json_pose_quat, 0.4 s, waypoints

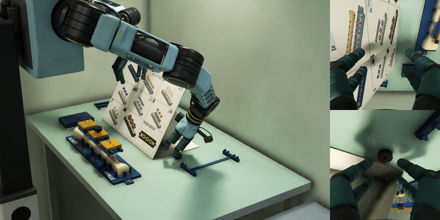R 439 -79 41, -25 44 -86, -87 -49 0, 40, tips 18 -28 131, 19 28 131, -19 28 131, -19 -28 131. L 423 198 220, 1 0 -100, -100 1 -1, 67, tips 19 42 131, 19 -42 131, -19 -42 131, -19 42 131. Base. Camera -403 -1366 795, 49 79 -37, 85 -53 0
{"right": {"position": [0.439, -0.079, 0.041], "rotation": [0.130, -0.834, 0.486, 0.226], "gripper": 0.040, "thumb": [0.018, -0.028, 0.131], "index": [0.019, 0.028, 0.131], "middle": [-0.019, 0.028, 0.131], "ring": [-0.019, -0.028, 0.131]}, "left": {"position": [0.423, 0.198, 0.220], "rotation": [0.003, -0.702, 0.712, -0.002], "gripper": 0.067, "thumb": [0.019, 0.042, 0.131], "index": [0.019, -0.042, 0.131], "middle": [-0.019, -0.042, 0.131], "ring": [-0.019, 0.042, 0.131]}, "base": [0.000, 0.000, 0.000]}

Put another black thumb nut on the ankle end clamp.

{"right": {"position": [0.438, -0.078, 0.025], "rotation": [0.130, -0.835, 0.486, 0.225], "thumb": [0.018, -0.029, 0.131], "middle": [-0.019, 0.027, 0.131], "ring": [-0.019, -0.027, 0.131]}, "left": {"gripper": 0.068, "index": [0.019, -0.043, 0.131], "middle": [-0.019, -0.043, 0.131], "ring": [-0.019, 0.043, 0.131]}}
